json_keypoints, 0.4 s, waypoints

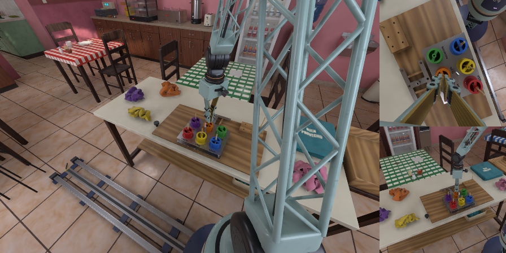R 602 -165 144, 1 0 -100, -18 98 0, 4. Base. Head -22 44. Camera 55 179 700, 66 -27 -70, -38 -93 0
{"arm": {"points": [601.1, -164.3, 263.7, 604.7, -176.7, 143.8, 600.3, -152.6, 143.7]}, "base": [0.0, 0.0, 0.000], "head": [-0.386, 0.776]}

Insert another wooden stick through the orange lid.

{"arm": {"points": [602.5, -164.9, 263.8, 606.2, -184.6, 143.8, 599.1, -144.7, 143.9]}, "base": [0.3, 0.2, 0.000], "head": [-0.384, 0.777]}
